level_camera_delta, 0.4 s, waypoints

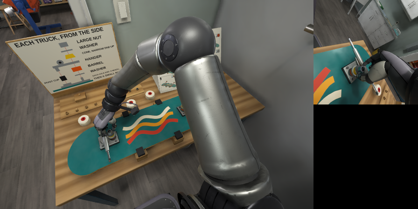R -189 509 263, 0 100 0, -74 0 -68, 15, tips 13 20 104, 13 59 105, 5 37 62, -8 34 55. Base. Head -25 52. Camera 635, 0 79 62, 100 0 0

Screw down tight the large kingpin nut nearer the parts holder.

R500500500500501500493t500505500i500495500m500500500r500500500 B500500500
